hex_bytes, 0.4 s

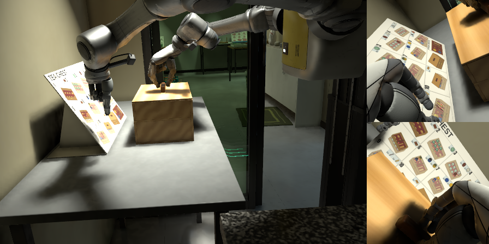R -87 191 1116, -7 97 23, -100 -6 -3, 20, tips 16 33 135, 26 68 136, 7 68 136, -11 47 60. L -247 221 887, -3 100 8, 36 9 -93, 4, tips 16 -36 134, 17 -65 136, 7 -47 80, -11 -44 71. Base. Camera 372, -2 30 95, 100 5 0

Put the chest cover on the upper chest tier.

72F8334A3800800800BB47EE7C57FD8018387FF8008407FF8017E686E800800800800800800F46800800800800800800800800800800800800800800800
